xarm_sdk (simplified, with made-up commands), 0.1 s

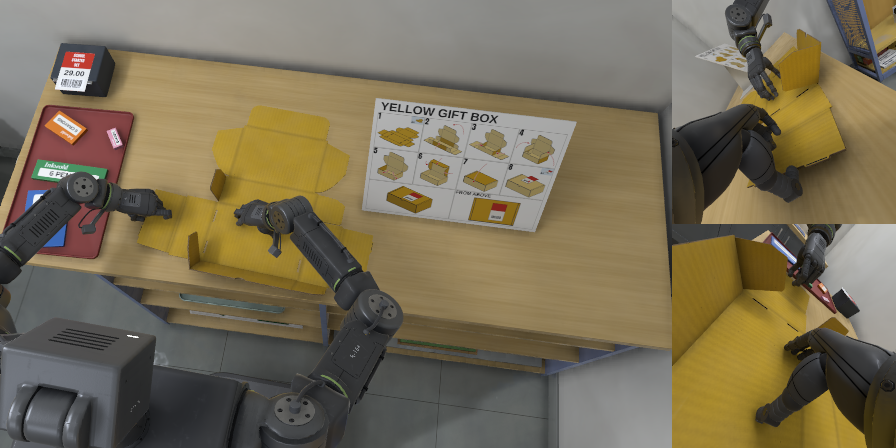R 512 -4 13, 1 2 -100, 25 97 2, 81, tips 13 -8 102, 18 89 104, 3 93 104, -11 90 102, -24 88 86. L 489 237 25, 3 -15 -99, -21 97 -15, 30, tips 12 -9 91, 13 -67 91, 5 -36 62, -8 -34 56, -18 -33 50. Base. Camera 76 -267 1303, 35 6 -93, 18 -98 0
right.set_servo_cartesian([511.7, -3.7, 12.5, 178.9, 0.4, 165.6])
right.set_gripper_position(850)
right.move_thumb(13.2, -8.5, 102.2)
right.move_index(17.7, 89.0, 104.3)
right.move_middle(2.9, 92.7, 104.4)
right.move_ring(-10.6, 89.9, 102.2)
right.move_little(-23.6, 87.9, 85.7)
left.set_servo_cartesian([489.5, 237.5, 25.4, -171.4, 0.1, -167.6])
left.set_gripper_position(321)
left.move_thumb(11.9, -8.8, 91.2)
left.move_index(13.1, -67.4, 91.2)
left.move_middle(5.3, -36.2, 62.5)
left.move_ring(-8.0, -34.0, 55.8)
left.move_little(-18.0, -32.5, 49.7)
base.move(0.0, 0.0, 0.0)

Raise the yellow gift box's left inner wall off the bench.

right.set_servo_cartesian([510.7, -4.6, 5.7, 179.1, 0.0, 165.5])
right.set_gripper_position(847)
right.move_thumb(15.3, -6.7, 102.7)
right.move_middle(2.2, 93.4, 105.1)
left.set_servo_cartesian([490.0, 224.0, 43.5, -171.3, -0.1, -167.6])
left.set_gripper_position(289)
left.move_thumb(13.4, -11.5, 90.3)
left.move_index(13.1, -67.6, 91.3)
left.move_middle(5.3, -36.1, 62.5)
left.move_ring(-8.0, -34.0, 56.0)
left.move_little(-17.8, -32.5, 50.0)
base.move(0.1, -0.1, 0.0)
